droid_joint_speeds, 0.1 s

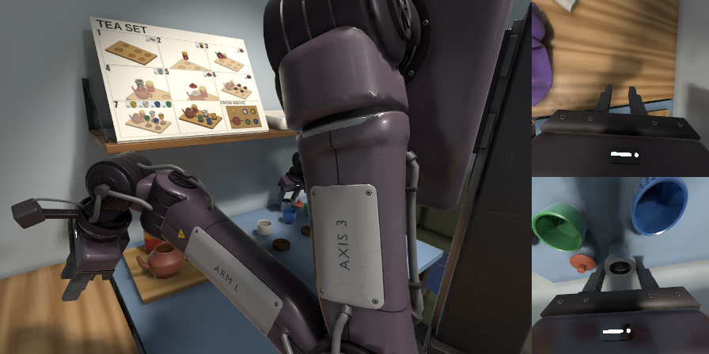R joints 4 6 29 86 -14 -66 10, 512 -462 54, 39 -17 -91, 41 91 0, 56. L joints -21 11 3 131 31 -82 -136, 414 346 190, 45 24 -86, 87 -34 36, 30. Torso joints 806. Base. Camera -45 486 502, 55 -78 -31, -81 -59 5

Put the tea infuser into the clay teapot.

[-0.06, 0.18, -0.10, -0.02, -0.33, 0.04, 0.46, 0.55, 0.00, 0.00, 0.00, 0.00, 0.00, 0.00, 0.00, 0.73, -0.001, 0.000, 0.000, 0.00]
